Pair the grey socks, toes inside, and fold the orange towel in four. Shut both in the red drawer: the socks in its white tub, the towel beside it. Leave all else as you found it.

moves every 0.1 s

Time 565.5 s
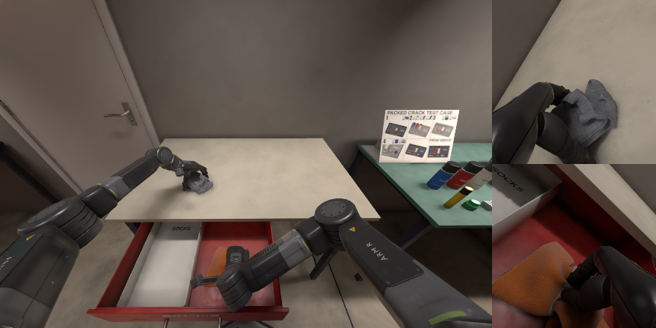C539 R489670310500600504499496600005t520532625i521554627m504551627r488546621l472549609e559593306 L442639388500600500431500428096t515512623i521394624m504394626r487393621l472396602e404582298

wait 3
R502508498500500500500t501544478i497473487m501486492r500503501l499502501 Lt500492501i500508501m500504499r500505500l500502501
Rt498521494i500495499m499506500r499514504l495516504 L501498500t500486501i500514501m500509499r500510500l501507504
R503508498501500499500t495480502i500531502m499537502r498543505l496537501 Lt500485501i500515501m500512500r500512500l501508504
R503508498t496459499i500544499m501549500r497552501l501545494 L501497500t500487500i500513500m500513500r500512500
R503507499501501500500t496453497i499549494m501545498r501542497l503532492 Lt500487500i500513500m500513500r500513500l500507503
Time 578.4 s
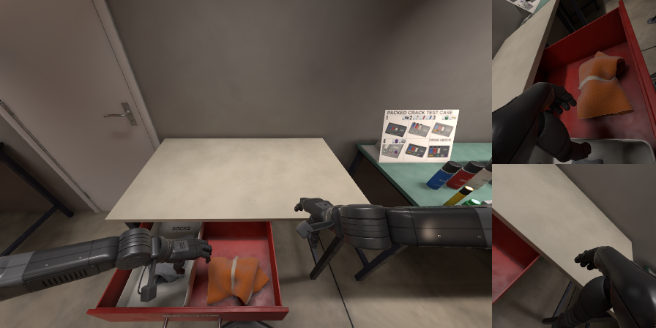C539 R546617320499600506486494599096t515487623i521606624m504607625r488607621l472605602e626550275 L459651304500600500409500458066t515493624i521413625m504412625r487412622l473412610e371576262

L529500494500519499500
L529500494500519500500
L527500495500518500500
L523500495500515500500
L517500497500511500500
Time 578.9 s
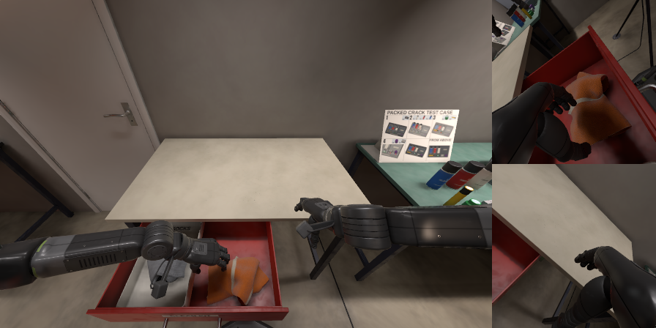C539 R546617320499600506485494599096t515487623i521606624m504607625r488607621l472605602e626550275 L472651301500600500401500487066t515493624i521413625m504412625r487412622l473412610e378580274

L509500498500506500500
L503499499
hold
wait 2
L500507500500500499500t500493500i500506500m500506500r500505500l499503500
L500514500500500498500t500487500i500512500m500511500r500511500l499508500e502504501
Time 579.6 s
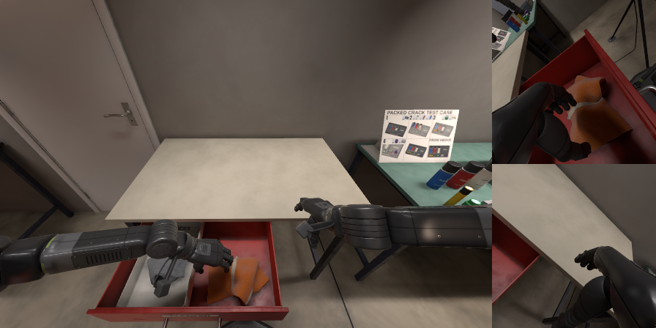C539 R546617320499600506485494599096t515487623i521606624m504607625r488607621l472605602e626550275 L474652301500600500400500491063t515492624i521414625m504414625r487413622l473414610e380581276

L500519499500500498500i500511500m500512500r500512500l499508499
L501519499500500498500t500490499i500504500m500502500r500506500l500504498
L501520499501500498500t500501500i500501500m500501500l500495499
L501521500501500497500t500499500i500502500m500501500r500501500l500500499
L500520500t501484497i500511498m500507499l500503500
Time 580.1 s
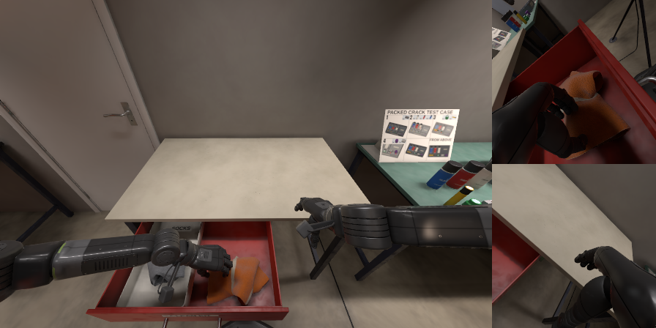C539 R546617319499600506486494599096t515487623i521606624m504607625r488607621l472605602e626550275 L475662301504600500401504491043t515481624i521424625m504423625r487424622l473419609e381585276

L500519500500500498500t500499500i500501500m500502500l500502500
L500518499t500504501l500502500
L500516500500500499500m500499501
L500514500
L500511499i500497501
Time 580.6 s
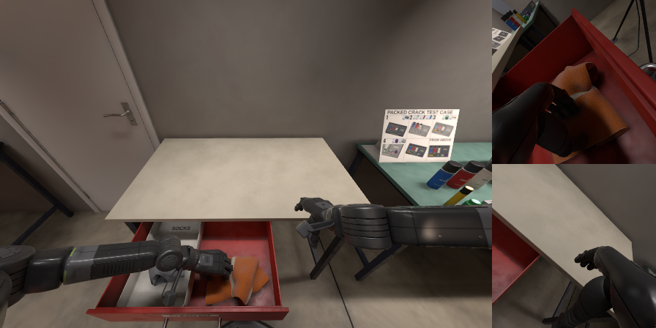C539 R546617319499600506486494599096t515487623i521606624m504607625r488607621l472605602e626550275 L475670301507600500401507491038t515480625i521428625m504426625r487425622l473423609e383589276

L499509499500500500500
Li501495501
hold
Li501494501m500498501r501500499
Li501493502
hold
Li500492502m500498501
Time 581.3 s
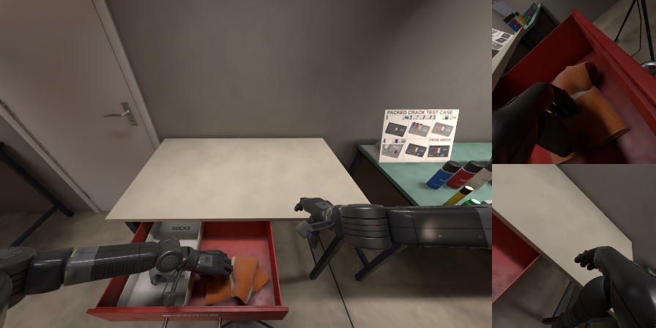C539 R546617320499600506485494599096t515487623i521606624m504607625r488607621l472605602e626550275 L475671302509600501401509491038t515480625i521428625m504426625r488425621l473423609e383589276

Lt500496500i500499501m500501501r500502501l500504500
L500506499t500494500i500505500m500504500r500504501l500506500
Li500505500m500505500l500506500
L500507499t500495500i500505500m500505500r499505500l500505500
L499507499t500495500i500505500m500504500r499505500l500505500
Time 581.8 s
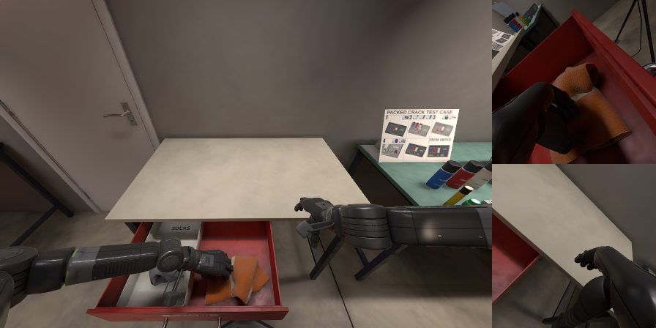C539 R546617320499600506485494599096t515487623i521606624m504607625r488607621l472605602e625550275 L476671301509600501401509491026t515474625i521434625m504432625r487431622l472431609e383590276

L499506499t500495500i500505500m500504500r500505500l500505500
L499506499t500495499i500499500m500504500r500505500l500505500
Lt500495500m500504501r500506500l500505500
L498506499m500504501r500506500l500504500
L499506499t500495500m500505500r500506500l500504500
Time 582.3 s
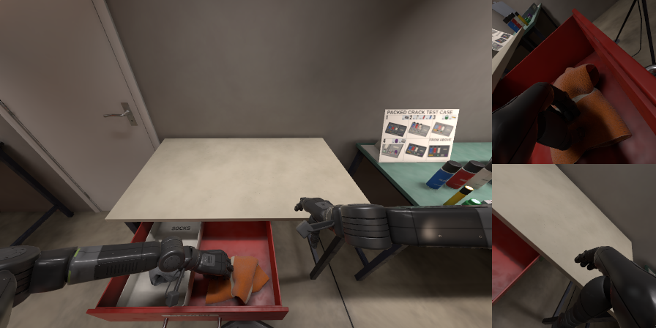C539 R546617320499600506485494599096t515487623i521606624m504607625r488607621l472605602e626550275 L477671302509600501401509491019t515469625i521436624m504435626r487439622l472438609e384590277

L500506499t500494500i500497501m500501500r500506500l500504500
L500506499t500493499r500506500l500504500
Lt500494499r500506499l500504500
L500505499t502481493i500504499m500506498r500497499l500497500
L501505499t504467485i500512497m500510497
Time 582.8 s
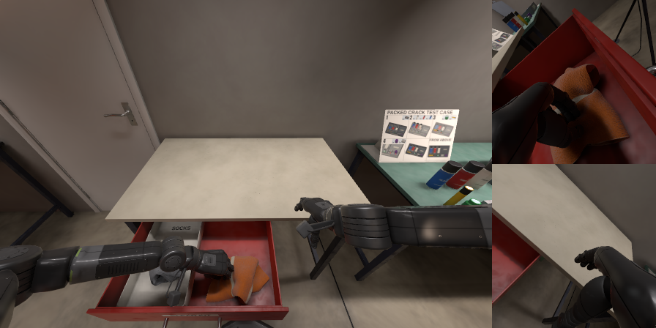C539 R546617320499600506486494599096t515487623i521606624m504607625r488607621l472605602e626550275 L478671302508600501401508491009t515462624i521438624m504437625r487443621l472441609e385590277

Lt506458476i499518493m500513495
L500504499t505464479
L499494499
L499482500i500518493r500501500l500501500
L499467503m501512495
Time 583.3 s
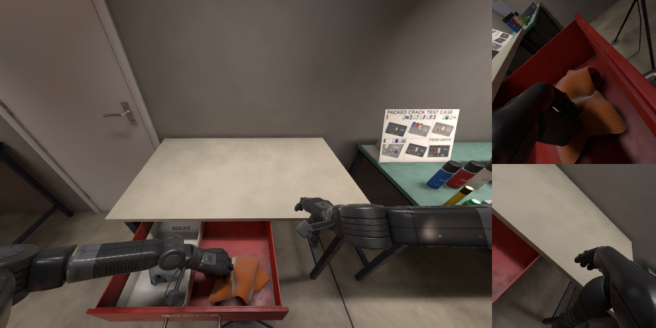C539 R546617319499600505485494599096t515487623i521606624m504607625r488607621l472605602e626550275 L478666301507600500401507491003t515457622i519438624m503439624r487441621l472439609e384589277

L499455505500501500500t506466479e490476502
L498447505m501511496e490472503
L498444506500502500500
L498445506500502499500
L498444507500502499500i500519493m501512495r500501500l500501500
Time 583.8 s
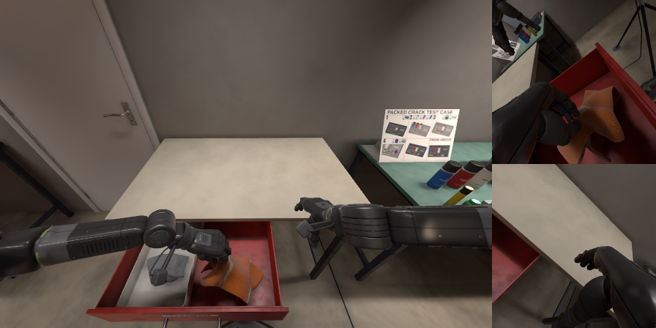C539 R546617319499600505485494599096t515487623i521606624m504607625r488607621l472605602e626550275 L477640304508600501401508493003t515456622i520438624m503439625r487442621l472440609e379577277

L496445506t506466479
L495444506500502500500
L494445505e494475498
L493445505499502499500e494475497
L491446504
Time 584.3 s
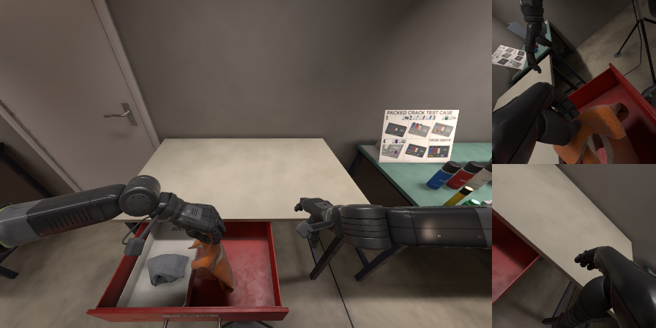C539 R546617320499600506486494599096t515487623i521606624m504607625r488607621l472605602e626551275 L474613307509600500400509496003t515456622i519438624m504440625r487443621l472441609e376565276

L489447504i501520492
L487445504500501500500
L487445504
L487446503500501499500
L487447503500501499500e499480497
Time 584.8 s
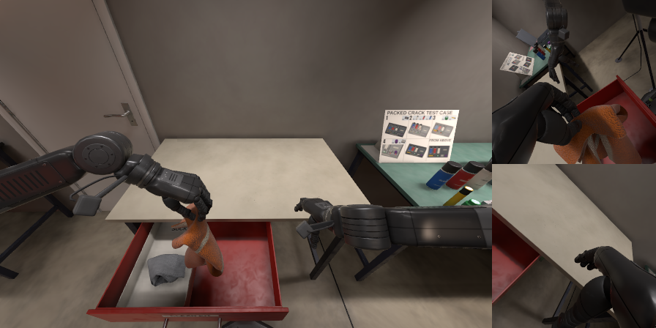C539 R546617320499600505485494599096t515487623i521606624m504607625r488607621l472605602e626551275 L468586309510599500401510498003t515456622i520438624m504440625r487443621l472441609e374556274

L487447504
L488449503500501500500
L490457502
L492468502
L496483501
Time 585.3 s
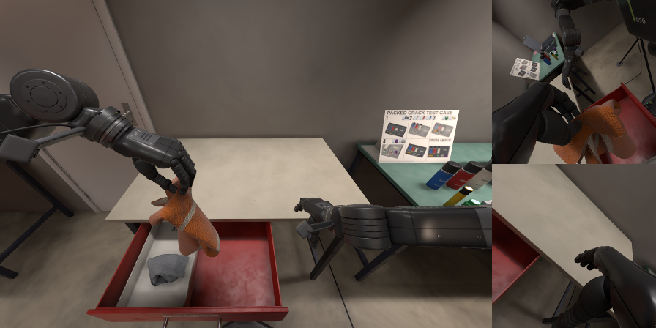C539 R546617320499600506485494599096t515487623i521606624m504607625r488607621l472605602e626551275 L463565311511599501401511499003t515456622i520438624m504440625r487443621l472441609e374549273

hold
hold
hold
hold
hold
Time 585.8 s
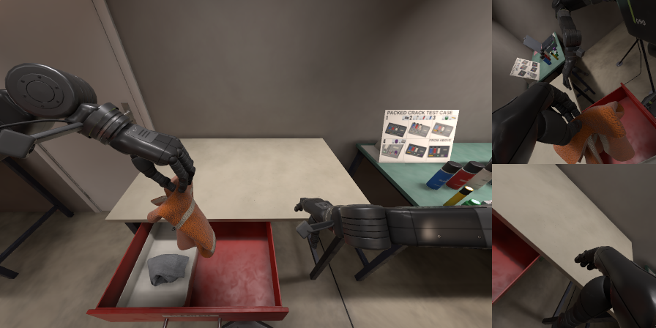C539 R546617320499600506485494599096t515487623i521606624m504607625r488607621l472605602e626550275 L463564311510599500401510499003t515456622i520438624m504440625r487443621l472441609e374548274

hold
hold
hold
hold
L500499499
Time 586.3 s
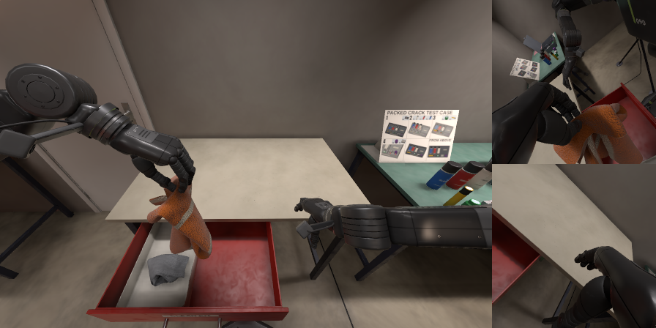C539 R546617320499600506486494599096t515487623i521606624m504607625r488607621l472605602e626550275 L463564311510599500401510499003t515456622i520438624m504440625r487443621l472441609e374548274

hold
hold
hold
hold
hold
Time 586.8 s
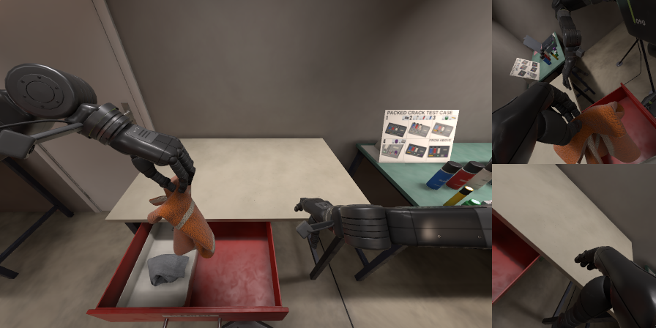C539 R546617320499600506486494599096t515487623i521606624m504607625r488607621l472605602e626550275 L463564310510599500401510499003t515456622i520438624m504440625r487443621l472441609e374548274

hold
hold
hold
hold
hold
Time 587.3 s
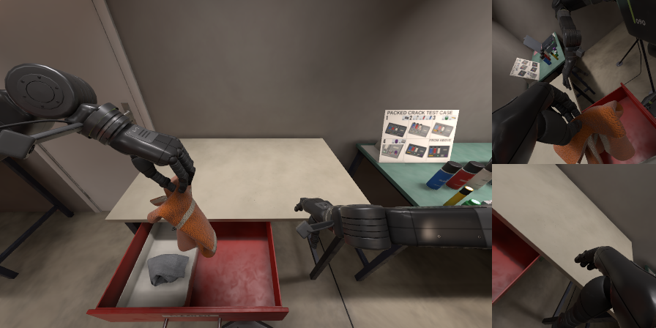C539 R546617320499600506485494599096t515487623i521606624m504607625r488607621l472605602e626550275 L463564310510599500401510499003t515456622i520438624m504440625r487443621l472441609e374548274

hold
hold
hold
hold
hold
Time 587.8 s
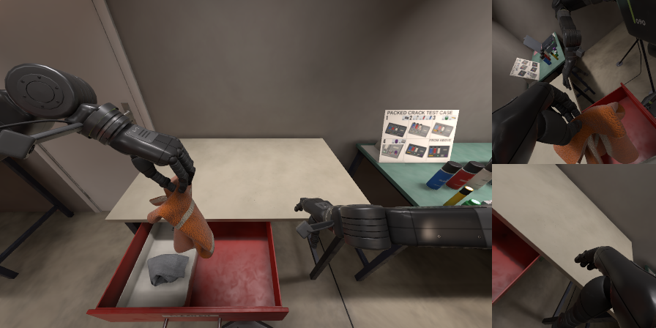C539 R546617320499600506485494599096t515487623i521606624m504607625r488607621l472605602e626550275 L463564310510599500401510499003t515456622i520438624m504440625r487443621l472441609e374548274

hold
hold
hold
hold
hold
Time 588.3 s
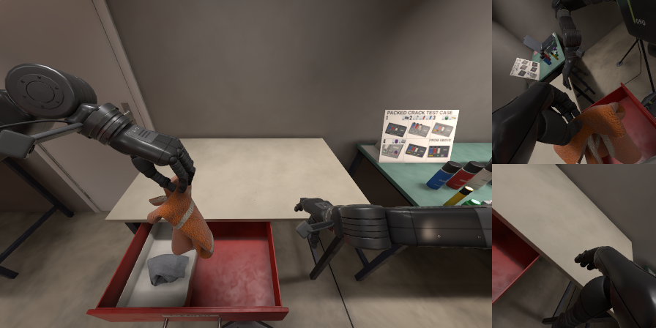C539 R546617320499600506485494599096t515487623i521606624m504607625r488607621l472605602e626550275 L463564310510599500401510499003t515456622i520438624m504440625r487443621l472441609e374548274

hold
hold
hold
hold
hold
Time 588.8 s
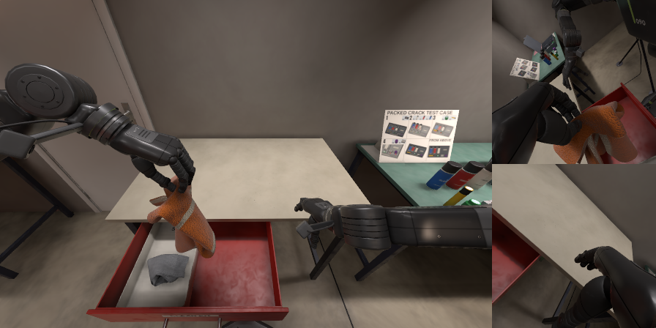C539 R546617320499600506485494599096t515487623i521606624m504607625r488607621l472605602e626550275 L463564310510599500401510499003t515456622i520438624m504440625r487443621l472441609e374548274

hold
hold
hold
hold
hold
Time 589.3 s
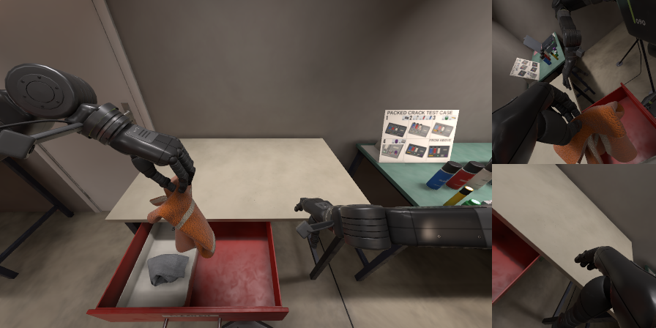C539 R546617320499600506485494599096t515487623i521606624m504607625r488607621l472605602e626550275 L463564310510599500401510499003t515456622i520438624m504440625r487443621l472441609e374548274

hold
L509501507
L519504516
L531506526e521496531
L538507533500501499500e528495535
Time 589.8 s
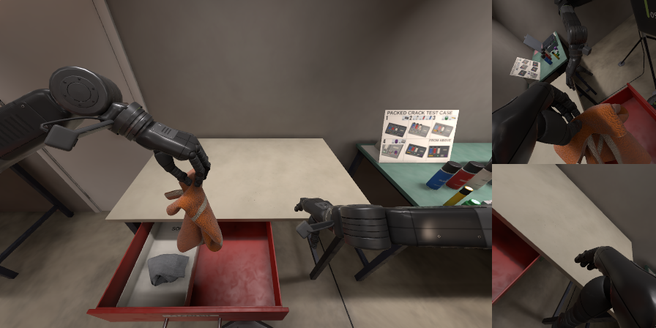C539 R546617320499600506486494599096t515487623i521606624m504607625r488607621l472605602e626550275 L471566318510599500401510499003t515456622i520438624m504440625r487443621l472441609e379548281

L542507536
L543508536500500499500
L543508536
L542508536
L542508536501500499500e544499529
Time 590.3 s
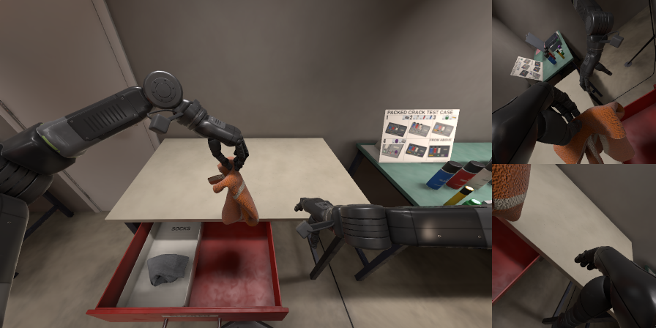C539 R546617319499600505486494599096t515487623i521606624m504607625r488607621l472605602e625550275 L493571336511599499401511499003t515456622i520438624m504440625r487443621l472441609e398547299

L543508537e546498526
L543507537
L542507536501499499500
L542507536
L542508537501500498500
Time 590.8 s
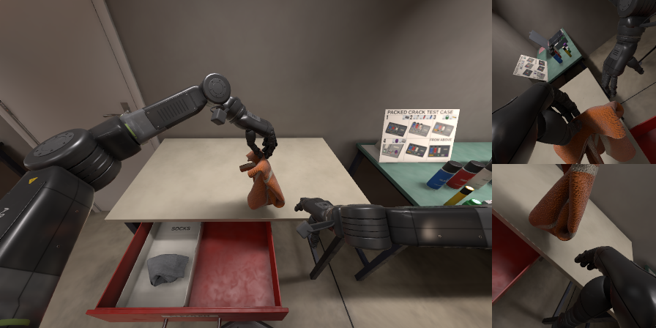C539 R546617319499600505486494599096t515487623i521606624m504607625r488607621l472605602e625550275 L515575355512599499401512499003t515456622i520438624m504439625r487443621l472441609e423547310

L539511537
L533516536
L517525531501500501500t505466479
L498534525501499502500
L479537519501499503500e506514500
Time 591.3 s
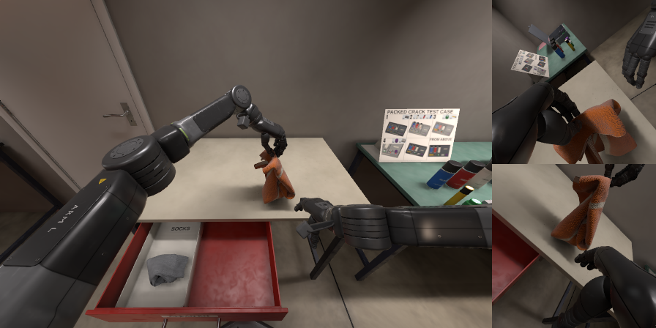C539 R546617319499600505486494599096t515487623i521606624m504607625r488607621l472605602e624550275 L524588371511599499401511499003t515456622i520438624m504439625r487443621l472441609e448552313

L469534514e492513502
L461530510500500502500
L457529506500500502500
L457527505501500502500
L457528505500500502500
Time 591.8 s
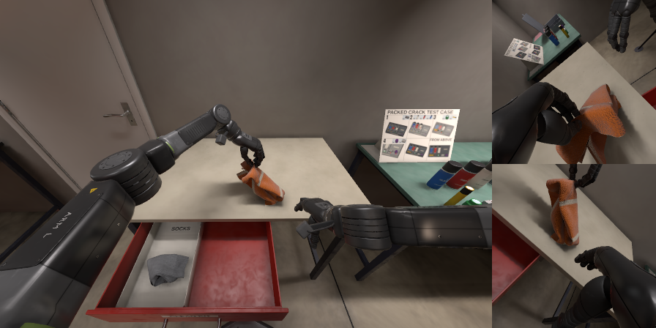C539 R546617319499600505485494599096t515487623i521606624m504607625r488607621l472605602e625550275 L505604376508600500400508499003t515456622i520438624m504439625r487443621l472441609e439560313

L460529505500500502500
L462531505500500502500
L464532504
L465532504500500502500
L465532504e493511497
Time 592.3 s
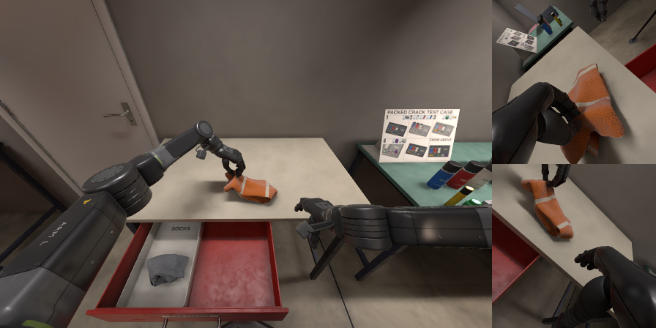C539 R546617319499600505485494599096t515487623i521606624m504607625r488607621l472605602e625550275 L486620379505600500400505499003t515456622i520438624m504440625r487443621l472441609e432568311

L466532503500500502500
L468529503
L473526503
L477523503
L482519502
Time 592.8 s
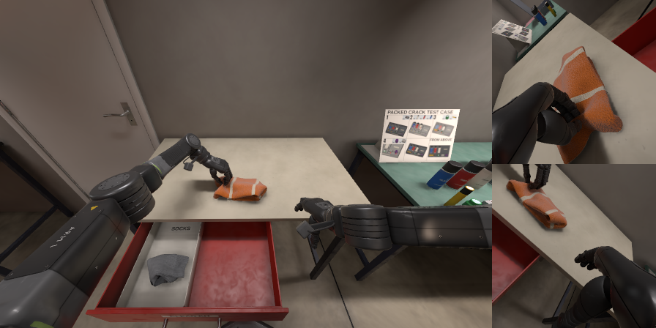C539 R546617319499600505486494599096t515487623i521606624m504607625r488607621l472605602e626550275 L472634381504600500400504499003t515456622i520438624m504439625r487443621l472441609e432574310

L489511500
hold
L497502499
hold
L498502499500500501500
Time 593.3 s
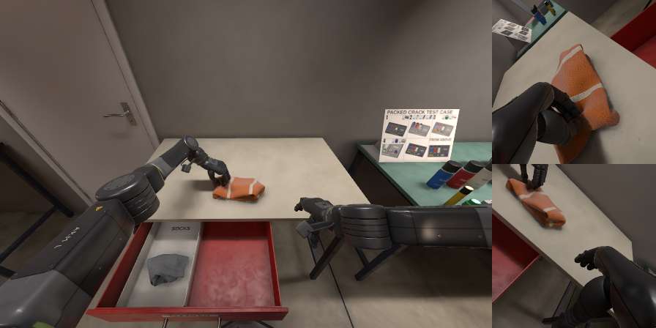C539 R546617319499600505485494599096t515487623i521606624m504607625r488607621l472605602e625550275 L471635382504600500400504499003t515456622i520438624m504439625r487443621l472441609e434574311

hold
L498502499
L497502499t505470483i500517494m501510496r500499501l500499501
L496502499500500500500t502490495i500505498m501500499r500492501l500492501
L495502499t500516501i501492500m500489500r501490500l500485500
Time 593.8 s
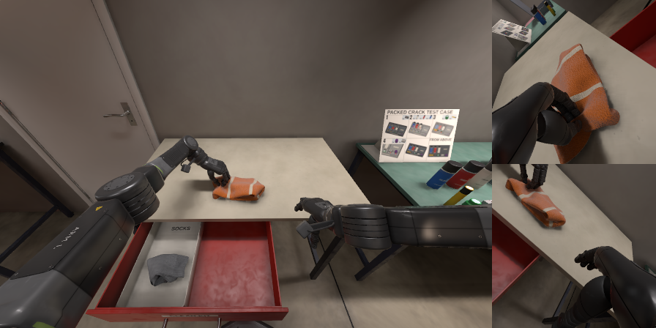C539 R546617319499600505486494599096t515487623i521606624m504607625r488607621l472605602e625550275 L470635382504600500400504499005t516457622i521437624m504437625r487439622l472436610e434574311

L494502499500500499500t499525502i500487501m500486500r500485500l500488500
L495501499t499527502i500487502m500487501r500487500l501490499
L496501498t499515501i500489501m500490501r500487500
L497500498500500499500t500504500i501492501m500493501r500491500
L497501498
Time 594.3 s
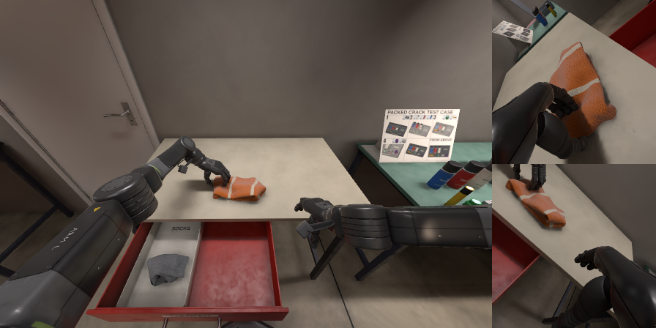C539 R546617319499600505485494599096t515487623i521606624m504607625r488607621l472605602e625550275 L468636382506600500400506499046t515483624i521422626m504422625r488420621l473423609e433575310

L497501499m500498500l500499500
L496500498i500499500r500502500
L496495498500500500500m500501500r500503500
L494487498i500501499m499502500r500504500
L494480501500498500500i500503499m499503500
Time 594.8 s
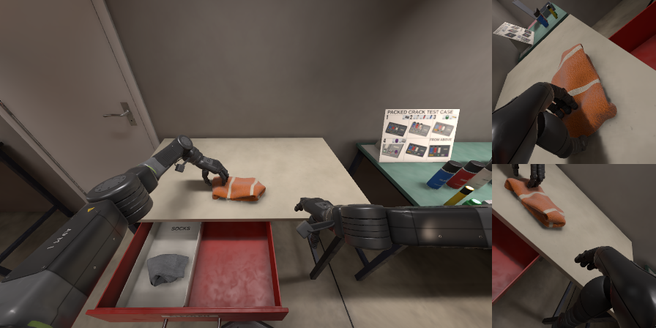C539 R546617319499600505486495599096t515487623i521606624m504607625r488607621l472605602e625550275 L466633381507600500400507499046t515482624i521421625m504422625r488423621l473422609e431574310

L495475504502496500500i500503500m500503500r500502500
L497479507504493500500i500503500
L499486510506490501500
L500493511506490502500m500501500e485495496
L501495510505491501500
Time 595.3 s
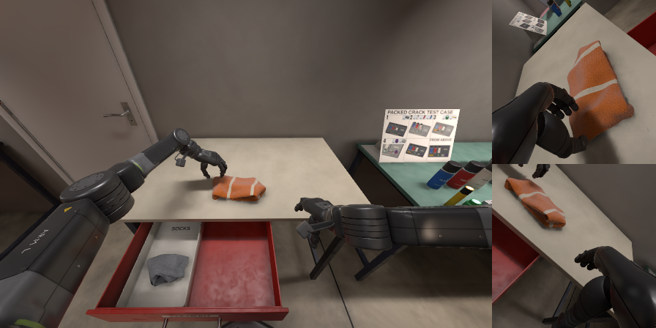C539 R546617319499600505486494599096t515487623i521606624m504607625r488607621l472605602e626550275 L466626387504600509401505486043t515482624i521425625m504424625r488424621l473422609e421571308

L500496506504494501500
hold
L500498500
hold
L500499499
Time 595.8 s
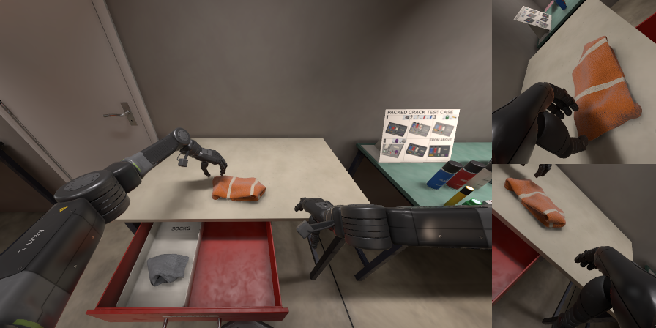C539 R546617319499600505486494599096t515487623i521606624m504607625r488607621l472605602e625550275 L466625388503599511402505482043t515482624i521425625m504425625r488424621l473422609e419571308

hold
hold
L499499498
L498499498
hold
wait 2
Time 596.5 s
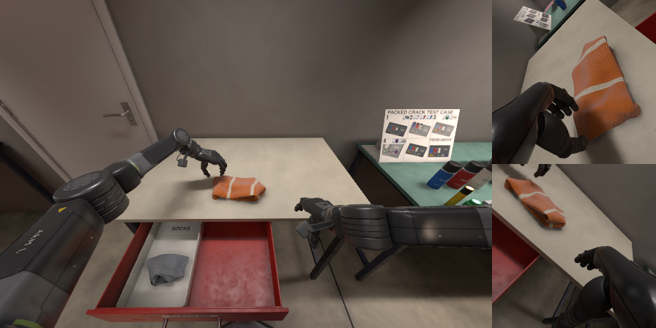C539 R546617319499600505485494599096t515487623i521606624m504607625r488607621l472605602e626550275 L465625388503599511402505482043t515482624i521425625m504425625r488424621l473422609e419571308

L500499497500496500500
L500499494499492500500
L500500491499488500500
L500500490499485499500
L500501489499483499500
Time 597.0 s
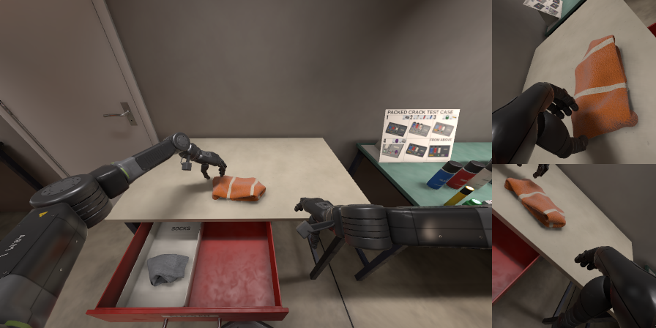C539 R546617319499600505485494599096t515487623i521606624m504607625r488607621l472605602e626550275 L466626385501599510407505465043t515482624i521425625m504425625r488424621l473422609e411571305

L500501489499482499500
L501500488499482499500
L501500488499482499500e483487492
L502501488498482499500
L501500489498482499500
